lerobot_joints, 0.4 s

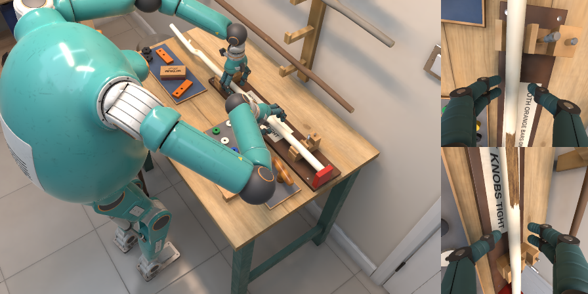R joints 33 65 -45 123 19 -74 74, 472 -305 821, 64 -14 -76, 75 -9 65, 43, tips 0 -31 146, 12 30 146, -12 30 146. L joints 97 8 -97 50 -80 68 54, 517 -78 807, 3 0 -100, 99 -12 3, 44, tips 0 31 146, 12 -30 147, -12 -30 147. Torso joints 476. Base. Camera -255 -813 1849, 41 44 -80, 72 -69 0
{"right_j1.pos": 32.8, "right_j2.pos": 64.7, "right_j3.pos": -45.4, "right_j4.pos": 123.3, "right_j5.pos": 19.1, "right_j6.pos": -74.0, "right_j7.pos": 74.2, "right_grip.pos": 34, "right_thumb_x.pos": 0.0, "right_thumb_y.pos": -30.7, "right_thumb_z.pos": 145.6, "right_index_x.pos": 11.5, "right_index_y.pos": 29.5, "right_index_z.pos": 146.4, "right_middle_x.pos": -11.5, "right_middle_y.pos": 29.6, "right_middle_z.pos": 146.4, "left_j1.pos": 97.3, "left_j2.pos": 8.0, "left_j3.pos": -97.2, "left_j4.pos": 49.7, "left_j5.pos": -80.4, "left_j6.pos": 67.7, "left_j7.pos": 53.5, "left_grip.pos": 35, "left_thumb_x.pos": 0.0, "left_thumb_y.pos": 30.9, "left_thumb_z.pos": 145.8, "left_index_x.pos": 11.5, "left_index_y.pos": -29.8, "left_index_z.pos": 146.9, "left_middle_x.pos": -11.5, "left_middle_y.pos": -29.9, "left_middle_z.pos": 147.1, "t1.pos": 475.6, "forward.pos": 0.0, "left.pos": 0.0, "turn_left.pos": 0.0}

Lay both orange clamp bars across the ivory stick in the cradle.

{"right_j1.pos": 43.3, "right_j2.pos": 59.3, "right_j3.pos": -51.5, "right_j4.pos": 130.2, "right_j5.pos": 26.7, "right_j6.pos": -89.4, "right_j7.pos": 63.4, "right_grip.pos": 34, "right_thumb_x.pos": 0.0, "right_thumb_y.pos": -31.4, "right_thumb_z.pos": 145.5, "right_index_x.pos": 11.5, "right_index_y.pos": 29.4, "right_index_z.pos": 146.3, "right_middle_x.pos": -11.5, "right_middle_y.pos": 29.8, "right_middle_z.pos": 146.4, "left_j1.pos": 101.8, "left_j2.pos": 23.1, "left_j3.pos": -96.6, "left_j4.pos": 70.5, "left_j5.pos": -80.2, "left_j6.pos": 68.7, "left_j7.pos": 59.3, "left_grip.pos": 35, "left_thumb_x.pos": 0.0, "left_thumb_y.pos": 31.0, "left_thumb_z.pos": 145.8, "left_index_x.pos": 11.5, "left_index_y.pos": -30.0, "left_index_z.pos": 146.8, "left_middle_x.pos": -11.5, "left_middle_y.pos": -30.0, "left_middle_z.pos": 147.0, "t1.pos": 475.9, "forward.pos": -0.1, "left.pos": 0.0, "turn_left.pos": 0.0}
